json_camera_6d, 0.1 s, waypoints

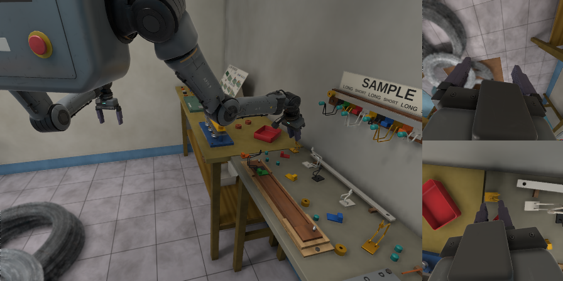R 401 -20 1066, 34 69 64, 52 43 -74, 26. L -526 -101 1172, 0 89 46, 99 7 -13, 94. Base. Camera 1387, 0 -89 -46
{"right": {"position": [0.401, -0.020, 1.066], "rotation": [0.785, -0.585, 0.206, 0.515, 0.431, -0.741], "gripper": 0.026}, "left": {"position": [-0.526, -0.101, 1.172], "rotation": [0.146, -0.456, 0.878, 0.989, 0.069, -0.129], "gripper": 0.094}, "base": [0.000, 0.000, 0.000]}

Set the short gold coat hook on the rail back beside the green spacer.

{"right": {"position": [0.406, -0.021, 1.073], "rotation": [0.753, -0.616, 0.232, 0.551, 0.397, -0.734], "gripper": 0.026}, "left": {"position": [-0.526, -0.102, 1.171], "rotation": [0.146, -0.455, 0.878, 0.989, 0.069, -0.128], "gripper": 0.094}, "base": [0.000, 0.000, 0.000]}
